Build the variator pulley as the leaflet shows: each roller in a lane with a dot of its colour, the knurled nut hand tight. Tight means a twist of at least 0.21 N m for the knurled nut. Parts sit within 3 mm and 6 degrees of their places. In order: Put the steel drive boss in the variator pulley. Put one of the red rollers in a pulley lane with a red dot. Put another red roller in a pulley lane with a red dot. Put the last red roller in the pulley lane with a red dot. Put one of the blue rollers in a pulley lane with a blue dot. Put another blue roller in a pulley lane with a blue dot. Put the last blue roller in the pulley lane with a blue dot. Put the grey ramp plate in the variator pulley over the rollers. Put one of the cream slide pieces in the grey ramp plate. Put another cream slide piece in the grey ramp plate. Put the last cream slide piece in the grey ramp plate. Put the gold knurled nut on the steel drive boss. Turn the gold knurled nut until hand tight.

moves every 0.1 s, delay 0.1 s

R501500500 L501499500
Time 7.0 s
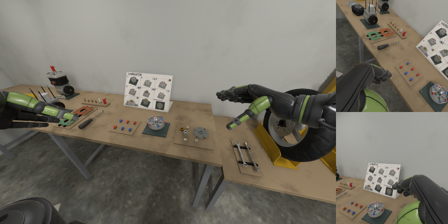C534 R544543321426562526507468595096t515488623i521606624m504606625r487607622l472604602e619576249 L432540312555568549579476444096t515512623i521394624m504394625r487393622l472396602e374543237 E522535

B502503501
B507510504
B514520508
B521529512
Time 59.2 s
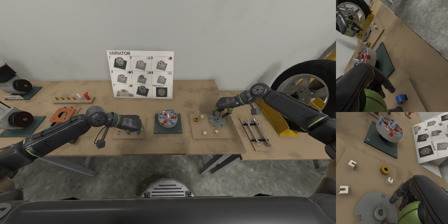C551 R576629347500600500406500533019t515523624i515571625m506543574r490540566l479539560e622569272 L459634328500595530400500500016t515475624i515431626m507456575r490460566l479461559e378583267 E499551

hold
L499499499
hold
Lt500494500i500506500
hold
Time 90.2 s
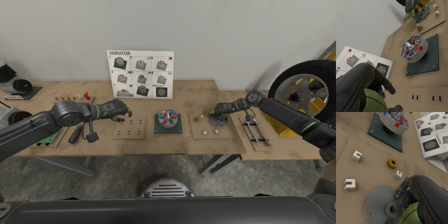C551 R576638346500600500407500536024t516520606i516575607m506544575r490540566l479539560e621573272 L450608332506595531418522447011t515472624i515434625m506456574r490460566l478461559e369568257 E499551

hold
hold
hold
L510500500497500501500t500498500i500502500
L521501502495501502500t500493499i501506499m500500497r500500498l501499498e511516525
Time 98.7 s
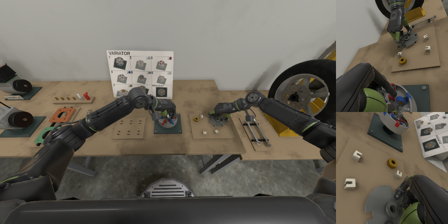C551 R575638346500600500407500536024t516520606i516574607m506544575r490540566l479539560e621573271 L503619338514599498414511450002t515466624i516441626m506456574r490460566l479461560e409592295 E499551

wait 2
L500499500499500503500t500505500i499495500
Ri499500501 L501499500497500506500
L502499500496500507500
L502499500496500507500i500498500
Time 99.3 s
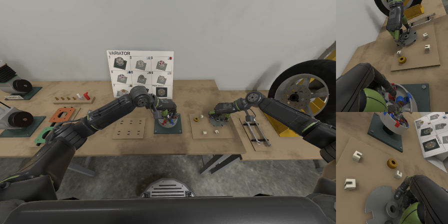C551 R575638346500600500407500536024t516520606i516574607m506544575r490540566l479539560e621573271 L503619338508600495413504450008t515470624i515437626m506456574r490460566l479461560e413590298 E499551

L502498500496500506500
L501498501497500506500
L500499500
L500499499499500501500
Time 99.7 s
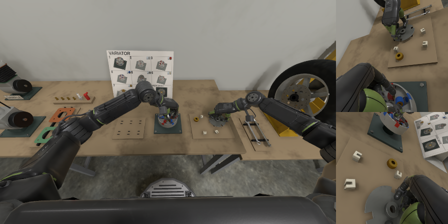C551 R575638346499600500407499536024t516520606i516574608m506544575r490540566l479539560e621573271 L504619339498599490414493450009t515470624i515436626m506456574r490460566l479461560e417587302 E499551

hold
L499499499
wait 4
Ri500501500 L499500500
hold
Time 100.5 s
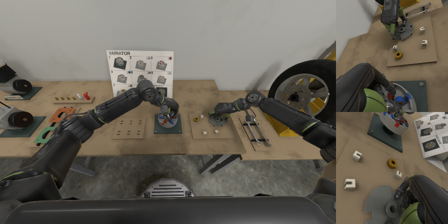C551 R575638346499600500407499536024t516520606i516574608m506544575r490540566l479539560e621573271 L504619339498599489414493450009t515470624i515436626m506456574r490460566l479461560e417587302 E499551

L499499499
hold
L499499499
L500501500499500502500
L501503500498500503500
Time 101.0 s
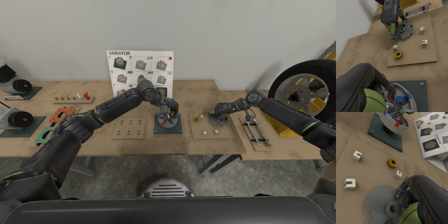C551 R575638346500600500407500536025t516520606i516575607m506544575r490540566l479539560e621573271 L504619339497599488414491450009t515470624i515436626m506456574r490460566l479461560e418587302 E499551

L500503499
L499503499
L499503499
L499503499
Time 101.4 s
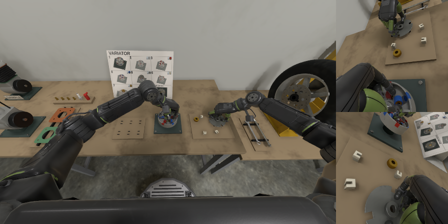C551 R575638346500600500407500536025t516520606i516575607m506544575r490540566l479539560e621573271 L504621339495599487414489450009t515470624i515436626m506456574r490460566l479461560e418587302 E499551

L500503499
L499502499
Ri499500501
L499499500
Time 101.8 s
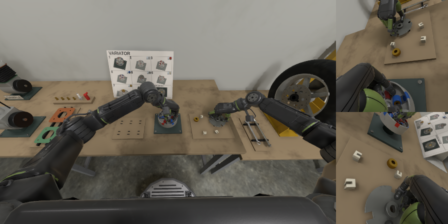C551 R575638346499600500407499536025t516520606i516575607m506544575r490540566l479539560e621573271 L504623339495599487414489450009t515470624i515436626m506456574r490460566l479461560e418588302 E499551

hold
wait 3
Lt500495500i500505500
hold
Lt500495500i500506500
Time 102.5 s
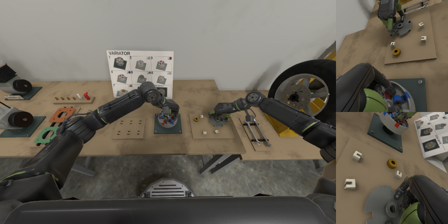C551 R575638346499600500407499536024t516520606i516574608m506544575r490540566l479539560e621573271 L504622339495599487414489450006t515468624i515438626m506456574r490460566l479461560e418588302 E499551

Lt500495500i500501500
Lt500499500i500503499
Lt500496498i501508497m500500499r500500499l500500499
Lt501492497i502512496m500500497r500500497l500500497
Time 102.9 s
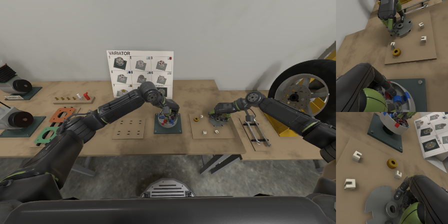C551 R575638346499600500407499536024t516520606i516574608m506544575r490540566l479539560e621573271 L504622339495599487414489450002t515466625i515440626m506456574r490460566l479461560e418588302 E499551

Lt501490496i502512496l501500497
Ri499501500 Lt501490497m500500497r500500497
Lm500500497r500500497l501499498
Lt501493498i502509497m500500497l500500498
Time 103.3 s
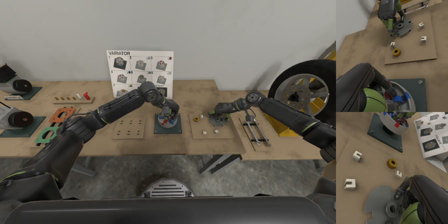C551 R575638346499600500407499536024t516520606i516575608m506544575r490540566l479539560e621573271 L504622339495599487414490450001t515465624i516441625m507456571r490460563l479461557e418588302 E499551

L499500498501500499500t501494499i501508498m500500497r500500497l500500498
L498499498503500496500m500500497l500500498
L496498498505500492500
L496498498506500489500t501494498r500499499l500499499
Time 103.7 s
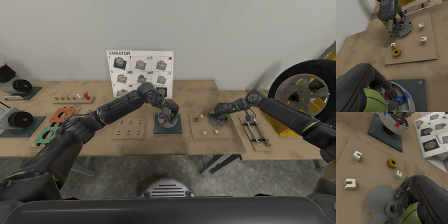C551 R575638346499600500407499536025t516520606i516575607m506544575r490540566l479539560e621573271 L504622339500600490414495450000t515463624i516445625m507456567r490460560l479460554e415590300 E499551

L496499497507501488500t500494498r500498499
Ri499500500 L496499497507500488500
L496499498507500488500t500497499
L495500498507500488500
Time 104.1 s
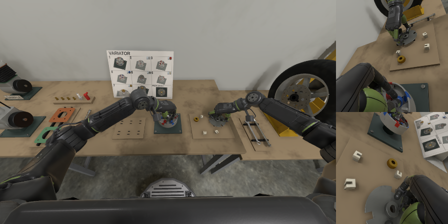C551 R575638346499600500407499536025t516520606i516575607m506544575r490540566l479539560e621573271 L504622338517599500414515451000t516460623i516446625m507456566r490458559l478459553e408594292 E499551

L495501497507500488500
L496501497506500490500
L497502498505500492500i501504499
L497503499504500494500
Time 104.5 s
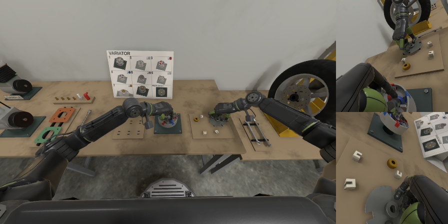C551 R575638346499600500407499536024t516520606i516575607m506544575r490540566l479539560e621573271 L503622338531595508417531453000t516459623i516446625m507456566r490458559l478459553e404597286 E499551

L498503499502500496500
L500499500499500501500i501505498
hold
hold
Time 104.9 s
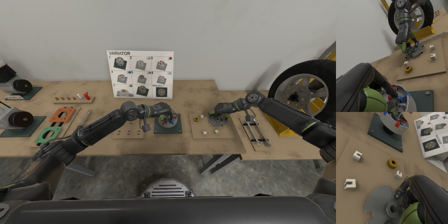C551 R575638346500600500407500536024t516520606i516575607m506544575r490540566l479539560e621573272 L503622338535593510419536454000t516459623i517446624m507456566r490458559l478459553e403598285 E499551

Ri500500501 Li500504499
hold
hold
L499498499498500504500t500499500i500502499
L500497499495500508500t500499500i501500500
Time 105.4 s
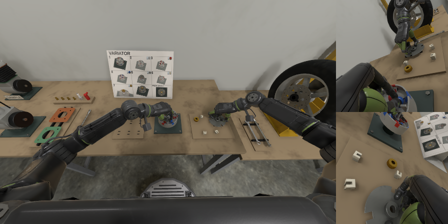C551 R575638346499600500407499536024t516520606i516574608m506544575r490540566l479539560e621573272 L503622338535593510419535454000t516459623i517447625m507456566r490458559l478459553e403598284 E499551

L502498500494500511500t500502500i500498500
L503499501493500512500t500505500i500495500
L503499501494500510500t500507501i499493500m500500502r500501501l500500501
L503498501495500508500t500507501i499492500m500501505r500501504l500501504
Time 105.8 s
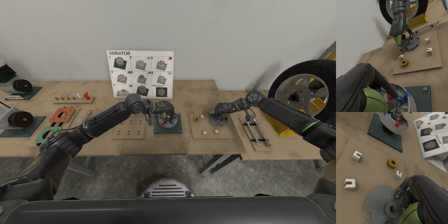C551 R575638346499600500407499536024t516520606i516574608m506544575r490540566l479539560e621573271 L503621338518598500414516451000t516462623i517444624m507456566r490458559l478459553e409594293 E499551

L501499500496500507500t500506501i499494501r500501505
L500499500498500504500t499505501i499497501m500500505r500501504l501501504
L500500499499500502500m500500502r500501503
Lm500500502r500500502l500500502
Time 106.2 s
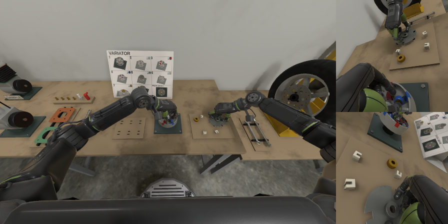C551 R575638346499600500407499536024t516520606i516574608m506544575r490540566l479539560e621573271 L504622339510599495413506450007t515469624i516437625m507457572r490460564l479461558e412592296 E499551

Ri499500500 Lm499500502r500500502l500500501
hold
L499499499501501500500t500499500i500501500
L499499499501504500500t501495499i501505499m500500499r500500499
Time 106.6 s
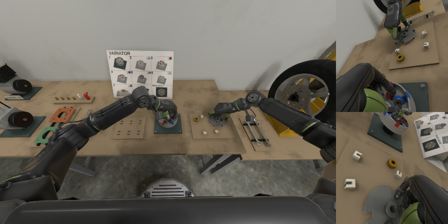C551 R575638346499600500407499536024t516520606i516574608m506544575r490540566l479539560e621573271 L504622338509599496413506451008t515470624i515437626m506457574r490460566l479461559e412592296 E499551

L499499499501506500500t501500500i500501500m500499500r499500500
L499500499501507500500t500500501
L499501499502508500500m500500501r500500501
L499502499
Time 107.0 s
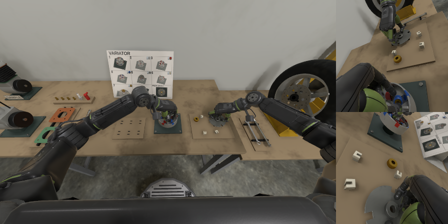C551 R575638346499600500407499536024t516520606i516574608m506544575r490540566l479539560e621573271 L504622338508600497408506461007t515469625i516438626m506456574r490460566l479461559e412591297 E499551

L499502499
Lt500500499
hold
hold
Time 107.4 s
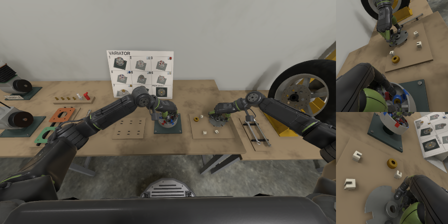C551 R575638346499600500407499536024t516520606i516574608m506544575r490540566l479539560e621573271 L504623338508600497408506461006t515468624i516438626m506457575r490460566l479461559e412591297 E499551

hold
Lt499496500i500505500
hold
Lt500496500i500504500
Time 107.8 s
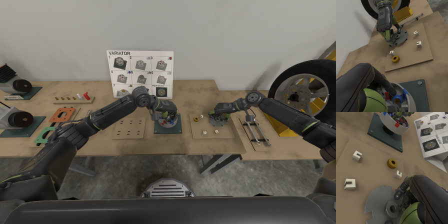C551 R575638346499600500407499536024t516520606i516574608m506544575r490540566l479539560e621573271 L504623338508600497408507461003t515467624i515440626m506457575r490460566l479461559e412591297 E499551

L499500499t501498499i501504498
Lt501494498i502508497m500500497r500500498l500500499
Li501508497r500500497l501500497
Lm500500497
Lm500500497r500500497
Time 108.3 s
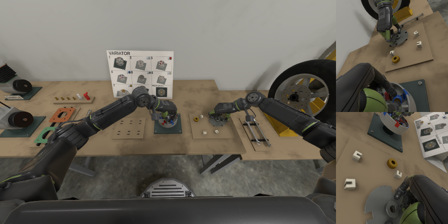C551 R575638346499600500407499536024t516520606i516574608m506544575r490540566l479539560e621573271 L504623338508600497408507461001t515465624i516442625m506456572r490460563l479461557e412591297 E499551

Lm500500497r500500497l500500498
L498499499501501498500m500500497l500500498
L498499499503501496500
L498499498504500493500m500500497r500499498l500499498
L497499498504500492500t500496499
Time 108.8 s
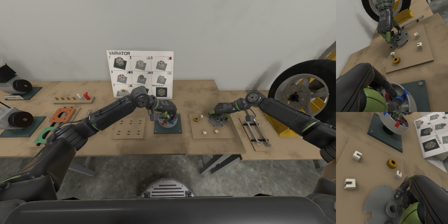C551 R575638346499600500407499536024t516520606i516574608m506544575r490540566l479539560e621573271 L504623339513599499408512462000t516464624i516443625m506456568r490460561l479461555e410593294 E499551

L497499498505500492500
L498499498505500492500t500496499m500500499r500499499
L498500498505500492500
L498499499505500492500
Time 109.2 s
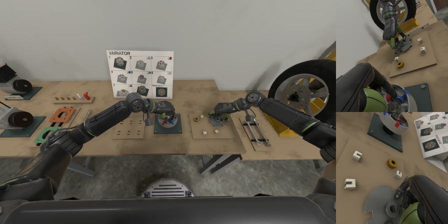C551 R575638346499600500407499536024t516520606i516574608m506544575r490540566l479539560e621573271 L503622338525597506410525464000t516463623i516445624m506456566r490459559l479460553e406596289 E499551

L498499499505500492500t500496499i500503500
L498499498504500492500r499499499
L498500498504500492500t500495499
Ri500501500 L498500499505500492500i500504499
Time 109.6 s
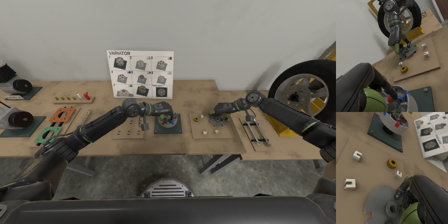C551 R576638346500600500407500536024t516520606i516574608m506544575r490540566l479539560e621573272 L503622338536593512414538466000t516463623i516445625m506456566r490458558l479460553e402598284 E499551

L499500499503500495500i501505498
L500500500501500498500
Lt500495499
hold
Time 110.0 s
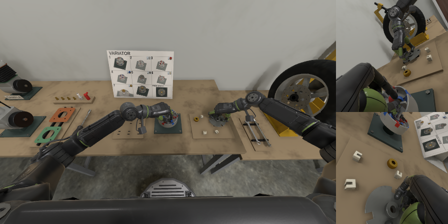C551 R576638346500600500407500536025t516520606i516575607m506544575r490540566l479539560e621573272 L503622338541590515416544467000t516463624i517447624m506456566r490458558l478460553e402599282 E499551

L500500499
L500500499501500498500
L499500499502500497500
L499500499502500497500
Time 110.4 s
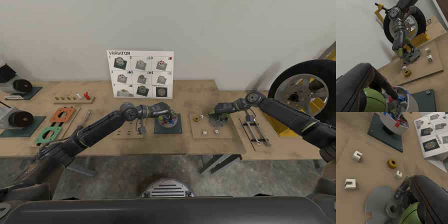C551 R575638346500600500407500536025t516520606i516575607m506544575r490540566l479539560e621573272 L503622338543589516417545467000t516462624i517447624m506456566r490458558l478460553e401600281 E499551

Ri499500500 L499500499502500497500
L499501499502501496500
L499501499502500496500i501504499
L499501499502500497500
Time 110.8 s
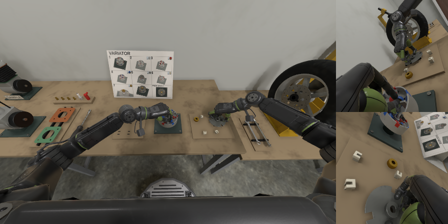C551 R575638346500600500407500536025t516520606i516575607m506544575r490540566l479539560e621573272 L503622338547586518419550469000t516462624i517447624m506456566r490458558l478460553e400601279 E499551

L499501499502500497500
Ri500499501 L498501499502500497500
L498502499502500497500
Li500505499
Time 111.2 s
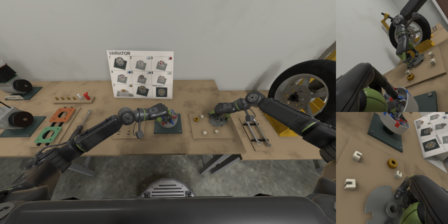C551 R575638346500600500407500536025t516520606i516575607m506544575r490540566l479539560e621573272 L502622338550584520421554470000t516461624i517446625m506456566r490458558l478460553e399601278 E499551

hold
L500501499
Li501506498
hold
hold
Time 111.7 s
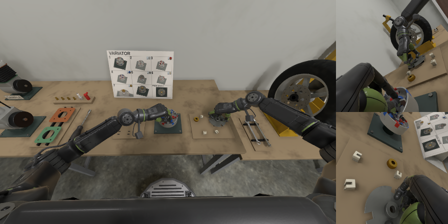C551 R575638346499600500407499536024t516520606i516574608m506544575r490540566l479539560e621573272 L502622338552583521422556471000t516461624i517447625m506456566r490458558l478460553e399601277 E499551

L499502498
Ri499501500
hold
L498502498
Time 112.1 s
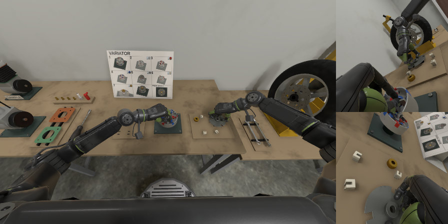C551 R575638346499600500407499536024t516520606i516574608m506544575r490540566l479539560e621573272 L502622338552583521423556471000t516460623i517447625m506456566r490458558l478460553e399601277 E499551

Ri500501500
L498502498
L498503498t500499500
hold
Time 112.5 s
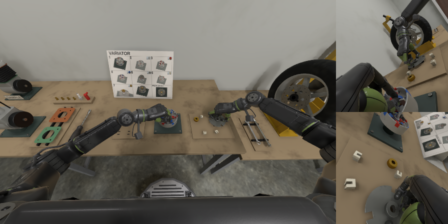C551 R575638346499600500407499536025t516520606i516575607m506544575r490540566l479539560e621573272 L502622338552583521423556471000t516459623i517446625m506456566r490458558l478460553e398601276 E499551

hold
L499500499497500504500
L500498499495499509500
Ri499500500 L501496499494499512500t500497499
L501494500493498511500
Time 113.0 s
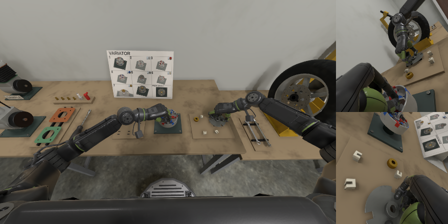C551 R575638346500600500407500536024t516520606i516575607m506544575r490540566l479539560e621573272 L501622338546587519419550468000t516459623i517451624m506456566r490458558l478460553e399600278 E499551

L500496500495498507500t500495498i500504499m500500499
L500498499t500499501i500499501m500500508r500502508l500501507
L499499499501500499500t500498501i500500501
hold
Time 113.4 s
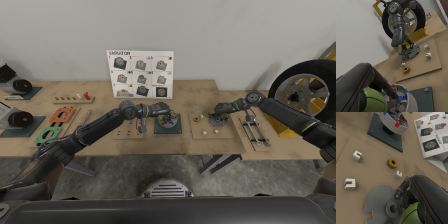C551 R575638346500600500407499536025t516520606i516575607m506544575r490540566l479539560e621573271 L501621337536592514415539464000t515460624i517448625m506457570r490459562l478461557e401598283 E499551

Lt501496499i501504499m500500502l501500501
Lt501491497i501510497m500500498r500499498l501500498
Lt501490496i501511496m500500497r500500497
L500499499499500501500t501491497i501509497
L502498500496499506500t501497499i500503499m500501500r500501500
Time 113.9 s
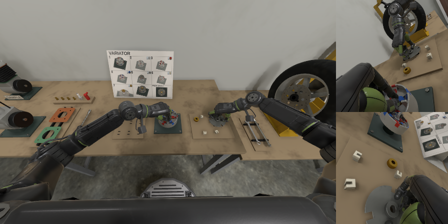C551 R575638346500600500407500536025t516520606i516575607m506544575r490540566l479539560e621573271 L501621338537592514415539464000t514459624i517449625m506456571r490460564l479461558e401598283 E499551

Ri500499501 L503498501493499511500t501506500i499492501m500500502r500500502l500500501
L504498502492498513500t501510500i498488500m500500503l500500502
L505499502492498513500i499488500
L505498502492498512500t500506500i499493499r500500501
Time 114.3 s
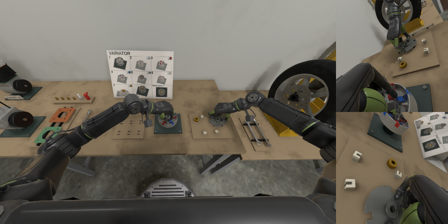C551 R575638346499600500407499536024t516520606i516574608m506544575r490540566l479539560e621573271 L503621338519598504411519458004t515467624i515439626m506456574r490460565l479461559e408595291 E499551

L504498502493498510500
L502499501495499507500
L500500500497500505500
hold
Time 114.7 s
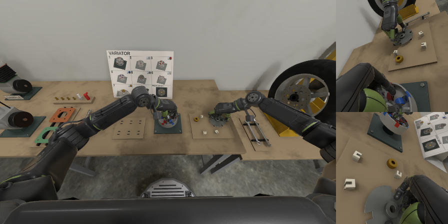C551 R575638346499600500407499536024t516520606i516574608m506544575r490540566l479539560e621573271 L504621339507600496411504455007t515469624i515437625m506456574r490460566l479461560e413591297 E499551

hold
Ri499501500 L499489499
L497479498
L485478496502498499500
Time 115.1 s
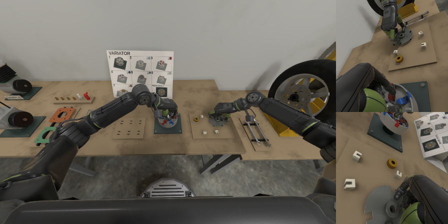C551 R575638346499600500407499536024t516520606i516574608m506544575r490540566l479539560e621573271 L503617339506600496411504456007t515469624i515437625m506456574r490460566l479461560e413590298 E499551

R499499499 L470482494505497499500
L458488492507497499500
L452493491509496499500
L449496491509496499500
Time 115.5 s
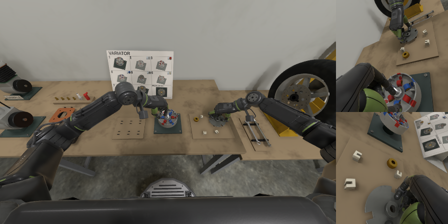C551 R575638346500600500407500536024t516520606i516574608m506544575r490540566l479539560e621573271 L487611336508599507413510451007t515469624i515437625m506456574r490460566l479461560e397587289 E499551

L450497491509496500500
L450497491509496500500
L450497491509496500500
L453497491508496500500
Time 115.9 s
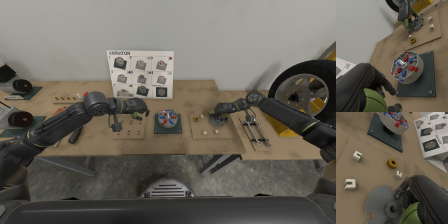C551 R576638346500600500407500536024t516520606i516575608m506544575r490540566l479539560e621573271 L464610334508597522417518448007t515469624i515437625m506456574r490460566l479461560e378580270 E499551

L459497492507496499500
L469498494506497500500
L479498496504498500500
L490499498502499500500
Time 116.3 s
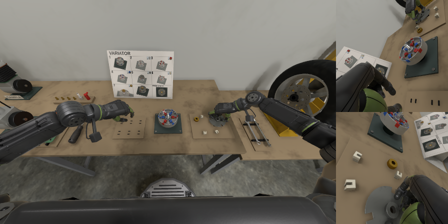C551 R576638346500600500407500536025t516520606i516575608m506544575r490540566l479539560e621573272 L450609332507595531419524446008t515469624i515437625m506456574r490460566l479461560e370570256 E499551

L497499499
hold
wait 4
L501499499
hold
